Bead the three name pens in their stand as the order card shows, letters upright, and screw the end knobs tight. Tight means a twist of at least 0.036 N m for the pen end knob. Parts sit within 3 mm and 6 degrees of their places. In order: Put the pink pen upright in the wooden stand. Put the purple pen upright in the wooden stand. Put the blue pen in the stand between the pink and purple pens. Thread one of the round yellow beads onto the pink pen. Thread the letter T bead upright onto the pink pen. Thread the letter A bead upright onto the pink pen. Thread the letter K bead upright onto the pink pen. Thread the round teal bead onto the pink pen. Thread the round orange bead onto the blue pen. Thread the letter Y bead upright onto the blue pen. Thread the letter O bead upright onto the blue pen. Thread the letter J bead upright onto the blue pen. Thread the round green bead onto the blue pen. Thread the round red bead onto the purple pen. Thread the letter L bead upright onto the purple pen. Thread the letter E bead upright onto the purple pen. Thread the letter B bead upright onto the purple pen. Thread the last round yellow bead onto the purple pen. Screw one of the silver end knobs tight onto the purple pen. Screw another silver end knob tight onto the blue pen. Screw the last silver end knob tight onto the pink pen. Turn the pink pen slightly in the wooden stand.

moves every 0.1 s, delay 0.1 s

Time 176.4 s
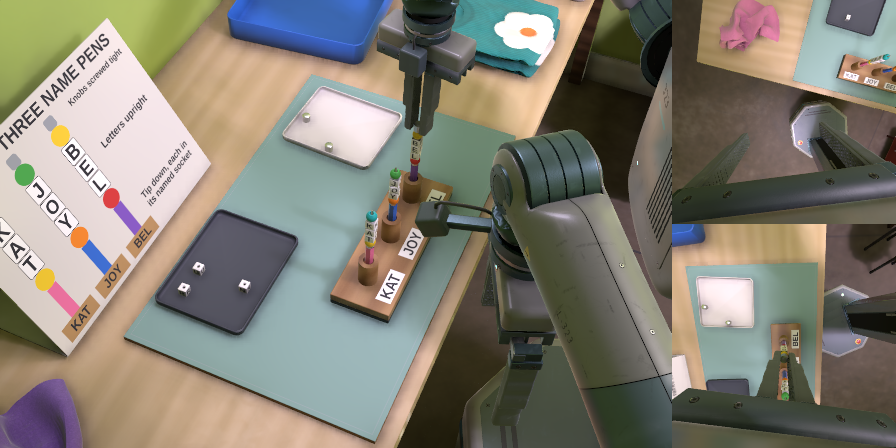C550 R526726490500600500569499428013e545637570 L538693371500600500503500600128e567646294

R501500501501579500500
R501500501501580500500e505480490
R501500501501581500500
R501500501500582500500e508476488
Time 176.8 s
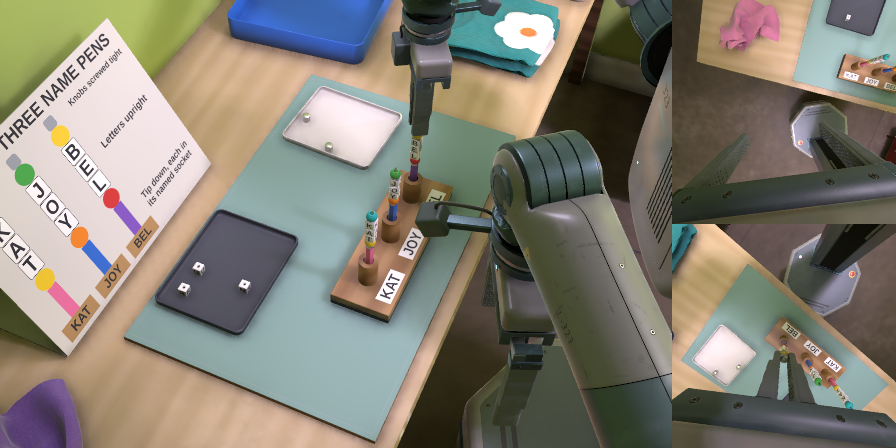C550 R526726490500600500490500401013e547630568 L538693371500600500503500600128e567646294

R501500501500582500500
R501500501500582500500
R501500501500577500500e507477484
R501500500501555500500
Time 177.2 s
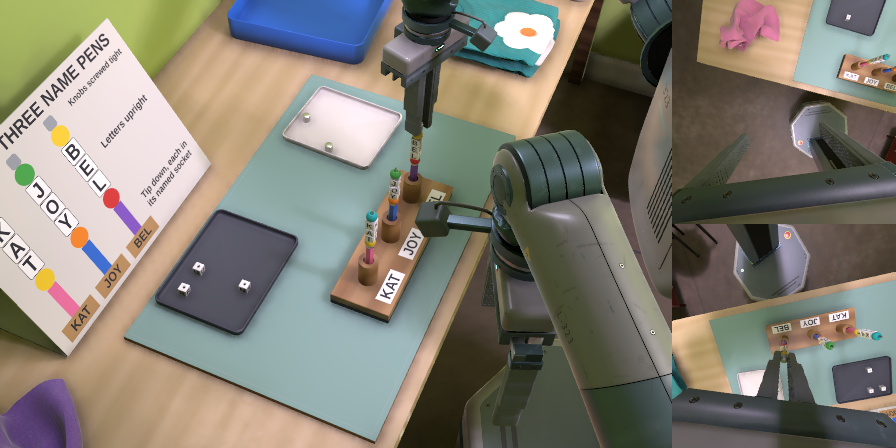C550 R526727490500600499416500445013e550623564 L538693371500600500503500600128e567646294

R501500501501531500500
hold
R501500501500504500500
hold
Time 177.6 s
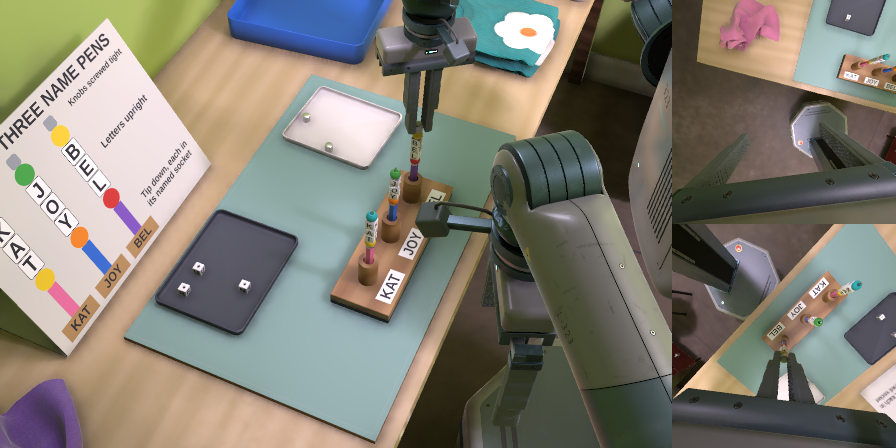C550 R526727490500600500402500480013e550620562 L538693371500600500503500600128e567646294

hold
R501500500500475500510
R501499500500450500500
R501499500499429500500e492524515
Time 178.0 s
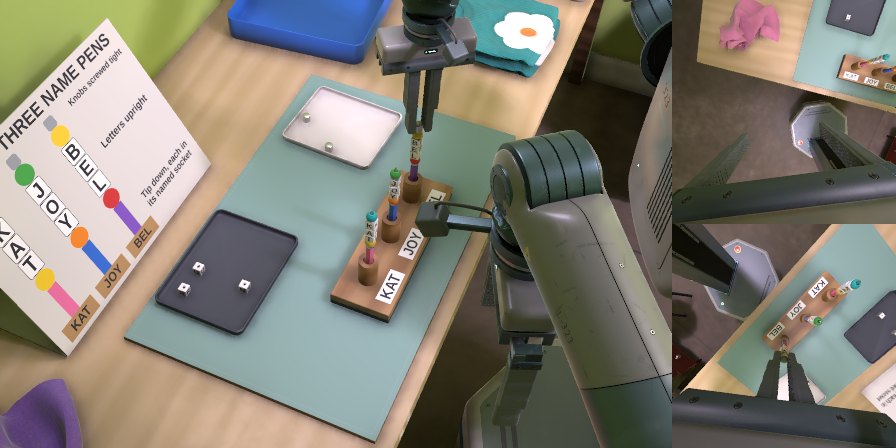C550 R526727490500600500405500470023e550622563 L538693371500600500503500600128e567646294

R501499501499421500500
R501499501499419500500
R501500501500418501500e491524511
R501499500500419501500
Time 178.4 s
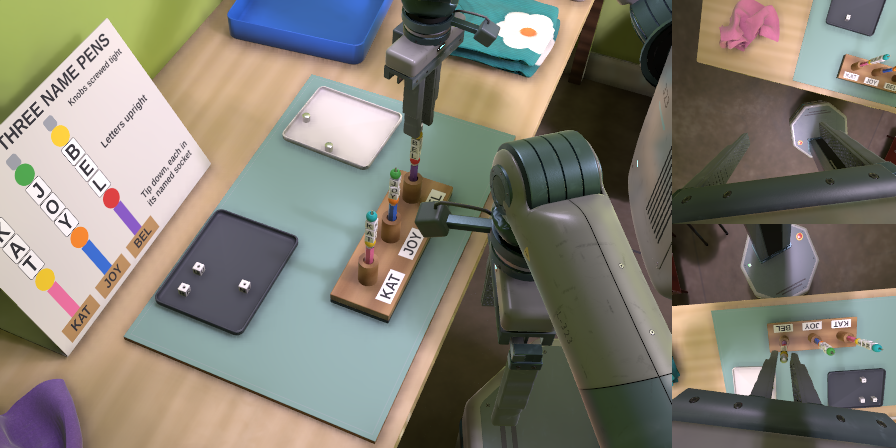C550 R526726490501600500459500409023e547630567 L538693371500600500503500600128e567646294

R501500500500420500500e492520508
R501499500500421500500
R501500501500421500500e493520507
R501499501499421500500
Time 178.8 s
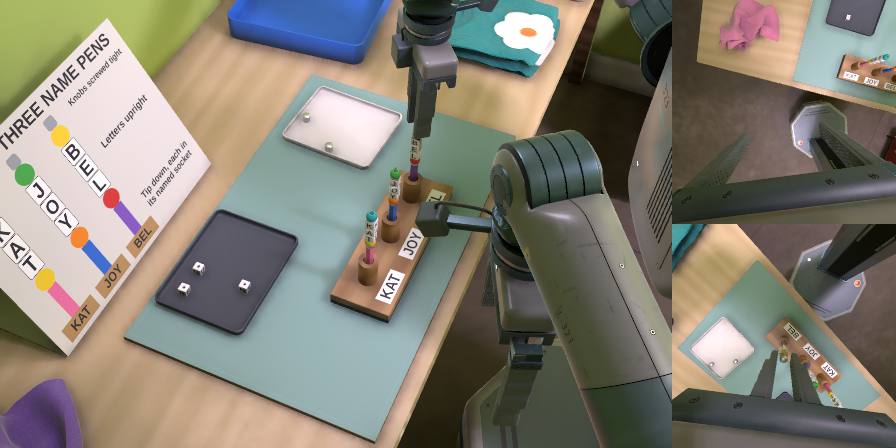C550 R526727490500600500534500406023e545634569 L538693371500600500503500600128e567646294

R501500501499421500500e495519507
R501500501500422500500
R501500500500422500500
R501499500500422500500e494517504
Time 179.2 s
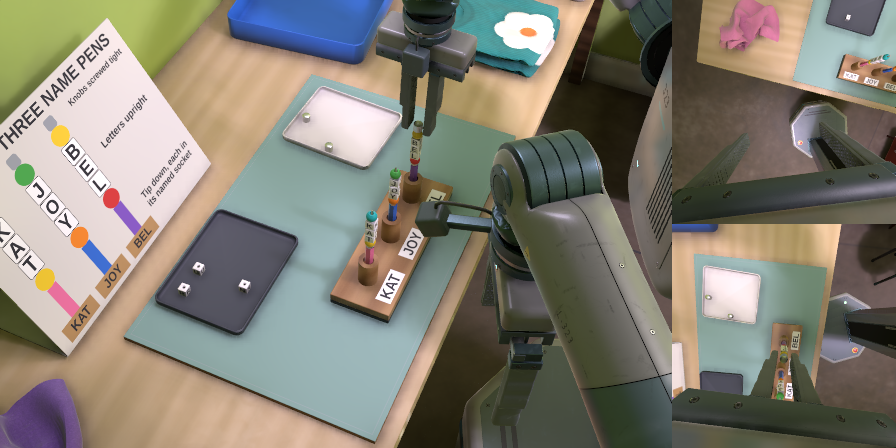C550 R526727490500600500597500474023e543642572 L538693371500600500503500600128e567646294

R501499500500422500500
R501499500500421500500e494516503
R502500500500421500500
R501500500500421500500e495515504
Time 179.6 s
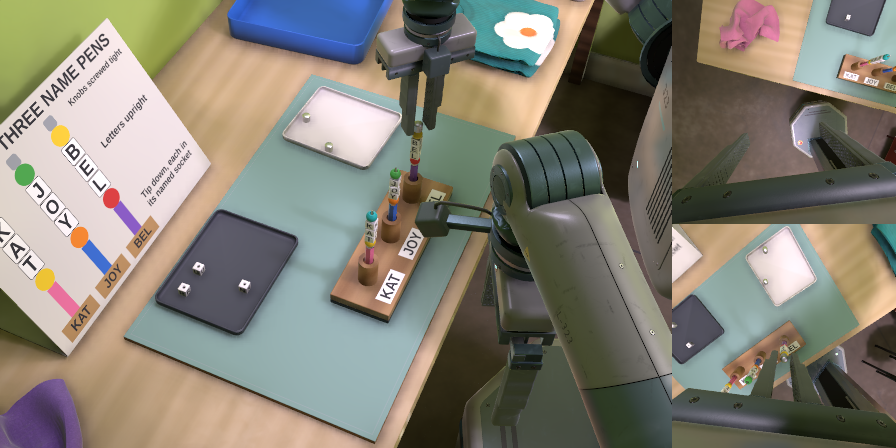C550 R526726490500600500583500556023e541647573 L538693371500600500503500600128e567646294

R501500501500422500500
R501499501500422500500e496514502
R501499501500422500500
R501499500500421500500e495515502
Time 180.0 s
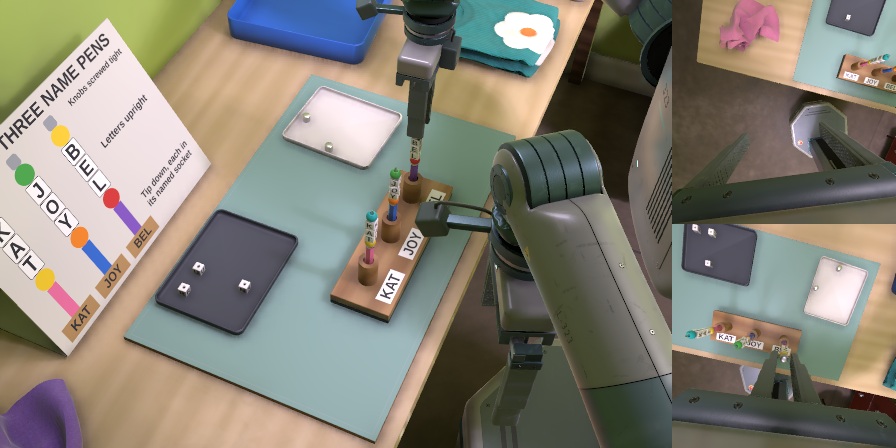C550 R526727490500600500512500599023e540652574 L538693371500600500503500600128e567646294

R501500500500421500500
R501499500500427500500e495513500
R501500500500448500500
R501499501500471500500
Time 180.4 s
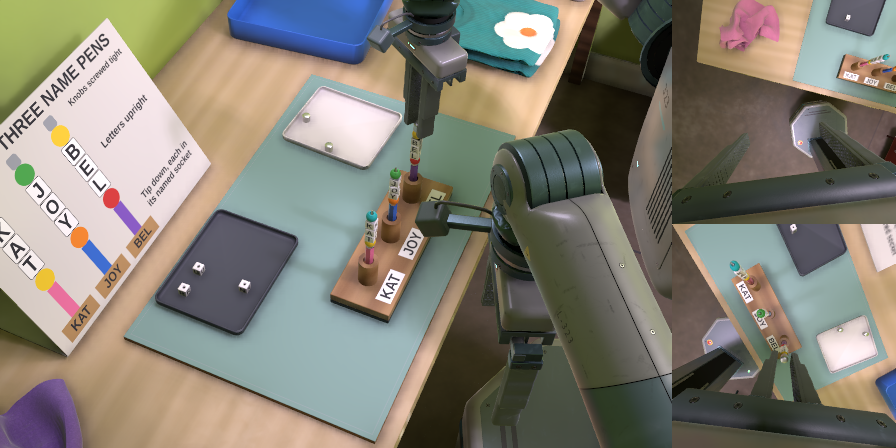C550 R526727490500600500435500576023e539656574 L538693371500600500503500600128e567646294

hold
hold
hold
hold
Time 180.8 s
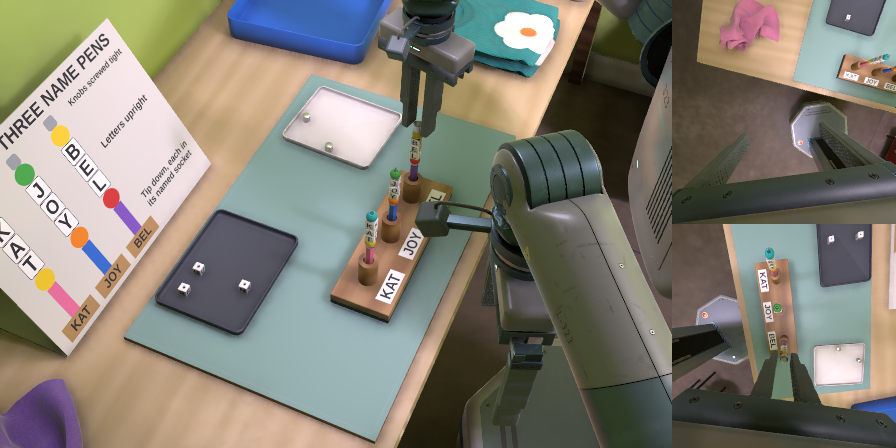C550 R526726490500600500423500564023e539657574 L538693371500600500503500600128e567646294

R501500500500524500487
R501500500500547500500e502491499
R501500500500567500500
R502500500500575500500e504485498
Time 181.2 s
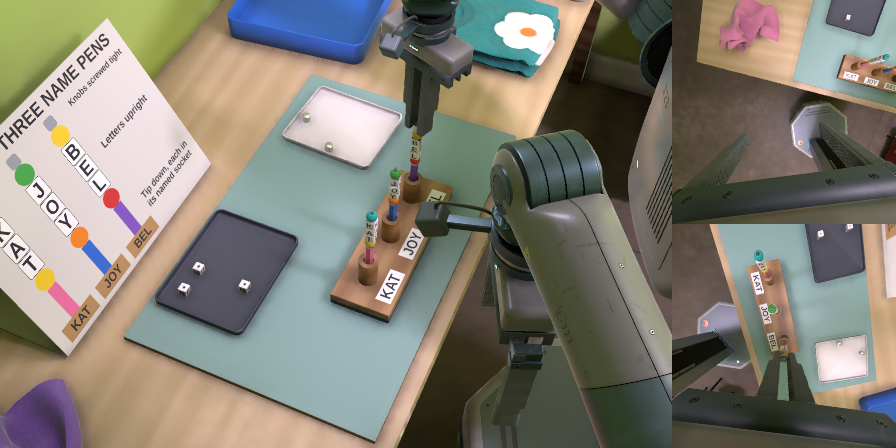C550 R526727490500600500444500583013e539655574 L538693371500600500503500600128e567646294

R502500500500577500500
R501500500500578500500e504485497
R501500501500578500500
R501500501500579500500e504485497
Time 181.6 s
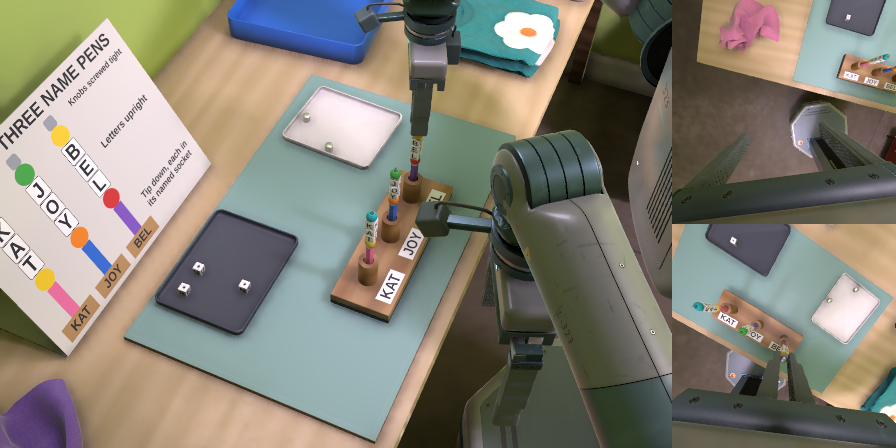C550 R526727490500600500523500597014e540650573 L538693371500600500503500600128e567646294

R501500501500579500500
R501500500500579500500e504484496
R501500500500579500500
R500500500500578500500e505483496
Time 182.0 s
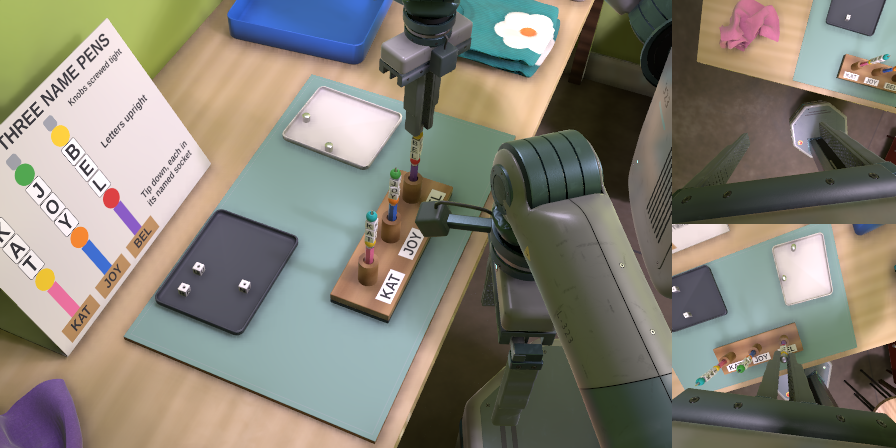C550 R526727490500600500589500546014e542645572 L538693371500600500503500600128e567646294

R500500500500578500500
R501500501500578500500
R501500501500579500500e505483495
R501500501500579500500
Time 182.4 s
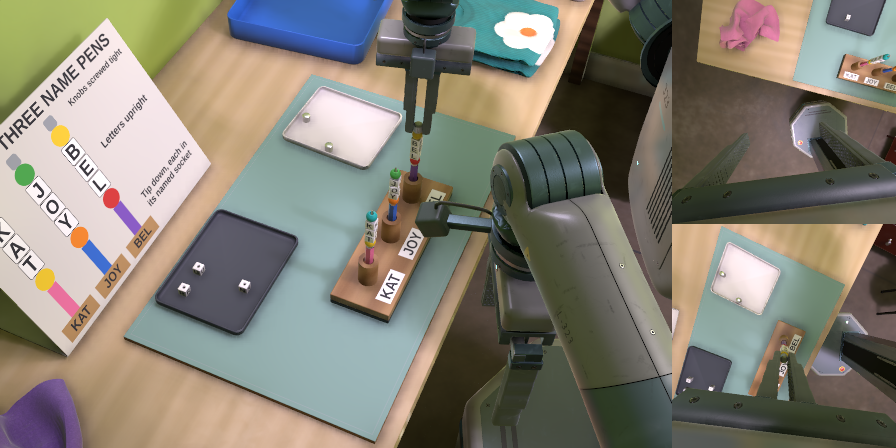C550 R526727490500600500593500463014e543640571 L538693371500600500503500600128e567646294

R501500501500579500500e506480493
R501500501500578500500
R501500501501579500500
R501499501501580500500e506480490
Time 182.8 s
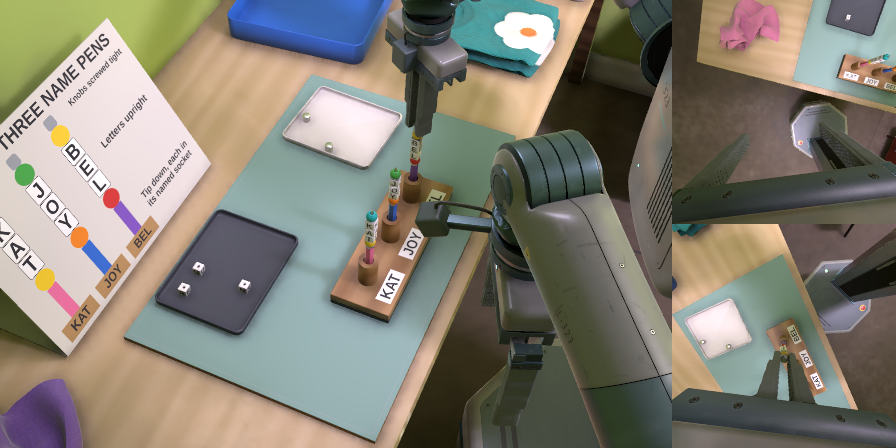C550 R526727490500600499533499406014e546634569 L538693371500600500503500600128e567646294

R501499501501581500500
R501499501500582500500e508476488
R501499501500582500500
R501500501500582500500
